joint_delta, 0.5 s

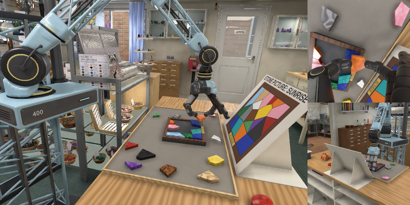R joints -48 40 -13 98 13 42 -7, 612 438 63, 2 2 -100, 82 57 3, 31, tips 0 -30 158, 30 115 165, 0 25 161, -30 114 166. Torso joints 526. Camera 797 -408 383, -44 85 -30, 88 47 4

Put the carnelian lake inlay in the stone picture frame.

R494485448560543473640485t500502499i500500500m500496499r500500500
